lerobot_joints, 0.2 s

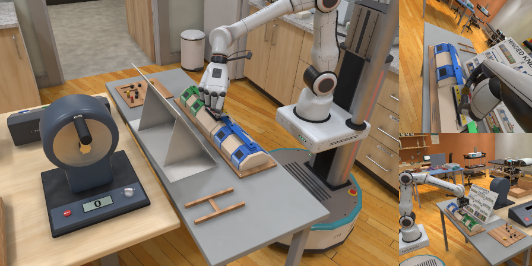R joints 16 4 112 24 67 -109, 554 -1 91, -1 1 -100, 59 81 0, 8, tips 24 44 154, 26 85 156, 9 62 91, -14 58 81, -31 58 74. Torso joints 321. Base. Camera 1107 1013 825, -34 -73 -59, -91 41 2
{"j1.pos": 15.8, "j2.pos": 4.2, "j3.pos": 112.4, "j4.pos": 24.1, "j5.pos": 67.1, "j6.pos": -109.5, "grip.pos": 6, "thumb_x.pos": 24.1, "thumb_y.pos": 44.4, "thumb_z.pos": 154.3, "index_x.pos": 25.6, "index_y.pos": 84.8, "index_z.pos": 155.9, "middle_x.pos": 9.4, "middle_y.pos": 62.3, "middle_z.pos": 91.4, "ring_x.pos": -13.9, "ring_y.pos": 58.5, "ring_z.pos": 81.4, "little_x.pos": -30.7, "little_y.pos": 58.4, "little_z.pos": 73.7, "t1.pos": 320.6, "forward.pos": 0.0, "left.pos": 0.0, "turn_left.pos": 0.0}

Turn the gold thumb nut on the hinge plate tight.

{"j1.pos": 15.2, "j2.pos": 1.4, "j3.pos": 115.8, "j4.pos": 26.4, "j5.pos": 60.3, "j6.pos": -100.9, "grip.pos": 0, "thumb_x.pos": 26.1, "thumb_y.pos": 58.4, "thumb_z.pos": 148.3, "index_x.pos": 28.0, "index_y.pos": 72.2, "index_z.pos": 149.8, "middle_x.pos": 9.4, "middle_y.pos": 64.3, "middle_z.pos": 89.4, "ring_x.pos": -14.9, "ring_y.pos": 60.5, "ring_z.pos": 79.4, "little_x.pos": -30.4, "little_y.pos": 58.8, "little_z.pos": 72.7, "t1.pos": 320.6, "forward.pos": 0.0, "left.pos": 0.0, "turn_left.pos": 0.0}
